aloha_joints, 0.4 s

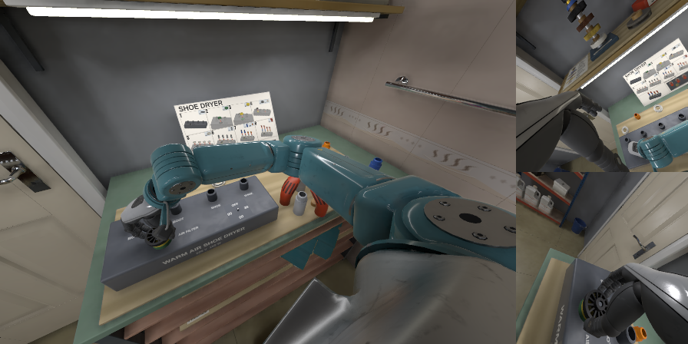R joints 80 31 -73 117 54 -76 40, 467 -23 119, 3 -1 -100, 73 68 1, 52, tips 15 13 124, 21 79 125, 4 79 124. L joints 155 -13 -76 43 -84 110 -121, 402 -79 547, 0 0 -100, -100 0 0, 96, tips 15 12 123, 21 -106 124, 4 -106 125. Torso joints 279. Base. Camera 143 -57 494, 57 -51 -64, -67 -74 0
[2.698, -0.228, -1.334, 0.743, -1.459, 1.913, -2.112, 1.00, 0.015, 0.012, 0.123, 0.021, -0.106, 0.124, 0.004, -0.106, 0.125, 1.404, 0.533, -1.268, 2.050, 0.950, -1.318, 0.694, 0.54, 0.015, 0.013, 0.124, 0.021, 0.079, 0.125, 0.004, 0.079, 0.124, 0.279, 0.000, 0.000, 0.000]

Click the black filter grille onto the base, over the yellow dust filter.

[2.701, -0.230, -1.334, 0.738, -1.459, 1.914, -2.115, 1.00, 0.015, 0.012, 0.123, 0.021, -0.106, 0.124, 0.004, -0.106, 0.125, 1.434, 0.533, -1.257, 2.056, 0.982, -1.333, 0.698, 0.67, 0.015, 0.005, 0.124, 0.021, 0.088, 0.125, 0.004, 0.088, 0.125, 0.279, 0.000, 0.000, 0.000]
